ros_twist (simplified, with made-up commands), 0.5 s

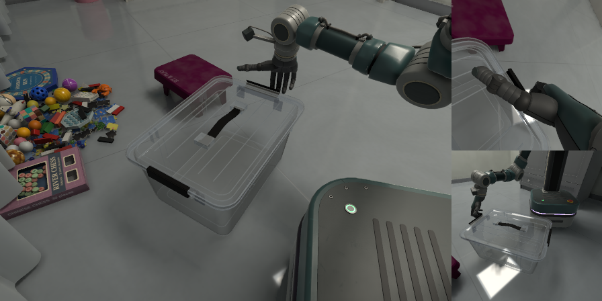R 308 -505 194, -3 38 -93, 5 -92 -38, 45, tips 123 22 43, 23 81 105, 5 84 111, -13 78 106, -32 69 91. Camera 275 211 666, 18 -68 -71, -97 -25 0

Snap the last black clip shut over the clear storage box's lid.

twist: {linear: {x: 0.005, y: 0.011, z: 0.016}, angular: {x: 0.00, y: 0.00, z: 0.00}}
gripper: {position: 0.045}
thumb: {thumb_x: 0.000, thumb_y: 0.000, thumb_z: 0.000}
index: {index_x: 0.000, index_y: 0.000, index_z: 0.000}
middle: {middle_x: 0.000, middle_y: 0.000, middle_z: 0.000}
ring: {ring_x: 0.000, ring_y: 0.000, ring_z: 0.000}
little: {little_x: 0.000, little_y: 0.000, little_z: 0.000}
